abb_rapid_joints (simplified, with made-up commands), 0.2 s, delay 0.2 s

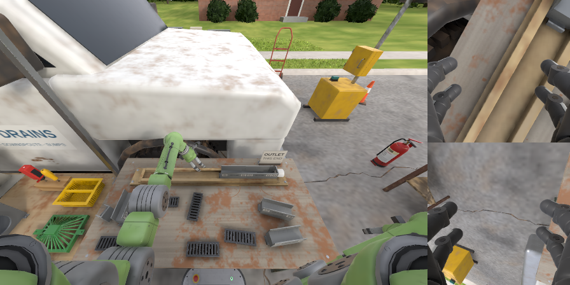R joints 71 -18 59 84 42 -120 -119, 237 -642 1041, 16 -42 -89, 5 91 -42, 95, tips 19 -55 147, 18 56 147, -18 56 147, -18 -55 147. L joints 0 16 55 19 51 -94 54, 655 98 945, 19 -38 -91, -88 -47 1, 96, tips 18 56 146, 18 -56 147, -18 -56 146, -18 56 147. Torso joints 804. Base. Head 0 45. Camera 116 -2 1653, 71 0 -71, 0 -100 0
T_ROB_R: MoveAbsJ [71.2,-18.4,58.7,83.8,41.8,-120.1,-119.1], v10, fine, tool0;
T_ROB_R: g_MoveTo 95.0;
T_ROB_R: Set_thumb [18.7,-55.4,146.9];
T_ROB_R: Set_index [18.4,55.6,146.6];
T_ROB_R: Set_middle [-18.4,55.9,146.9];
T_ROB_R: Set_ring [-18.4,-55.5,146.8];
T_ROB_L: MoveAbsJ [-0.3,16.3,55.2,18.6,50.9,-94.0,54.1], v10, fine, tool0;
T_ROB_L: g_MoveTo 95.8;
T_ROB_L: Set_thumb [18.4,56.0,146.4];
T_ROB_L: Set_index [18.4,-55.9,146.9];
T_ROB_L: Set_middle [-18.4,-55.7,146.5];
T_ROB_L: Set_ring [-18.4,55.6,146.7];
Set_torso [804.0];
Set_base [0.0,0.0,0.0];
Set_head [0.0,45.0];

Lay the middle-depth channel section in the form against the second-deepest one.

T_ROB_R: MoveAbsJ [71.1,-17.6,57.5,84.8,42.2,-120.9,-118.6], v30, fine, tool0;
T_ROB_R: g_MoveTo 95.7;
T_ROB_R: Set_thumb [18.6,-56.1,147.0];
T_ROB_R: Set_index [18.4,55.9,146.6];
T_ROB_R: Set_middle [-18.4,56.2,146.8];
T_ROB_R: Set_ring [-18.4,-55.8,146.7];
T_ROB_L: MoveAbsJ [10.5,3.8,64.7,23.3,49.0,-94.5,59.4], v400, fine, tool0;
T_ROB_L: Set_thumb [18.4,56.4,146.6];
T_ROB_L: Set_index [18.4,-56.2,146.8];
T_ROB_L: Set_middle [-18.4,-56.2,146.6];
T_ROB_L: Set_ring [-18.4,56.3,146.6];
Set_torso [802.6];
Set_base [-0.2,0.1,0.0];
Set_head [0.1,45.0];
